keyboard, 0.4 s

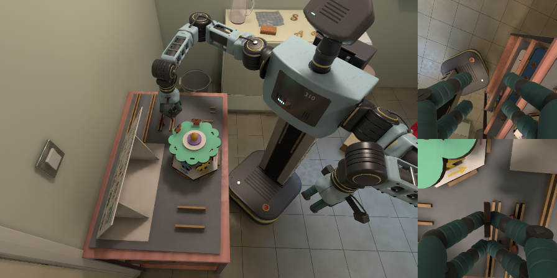R -160 783 637, 0 100 -5, -100 0 -4, 0, tips 19 -8 130, 19 7 131, -19 5 130, -19 -5 130. L 302 629 202, 0 100 0, -94 0 -33, 33, tips 19 25 131, 19 -25 131, -19 -25 131, -19 25 131. Base. Camera 936, 0 84 54, 100 0 0

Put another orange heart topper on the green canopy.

R> d9 r61 s71 k5 q11 l1
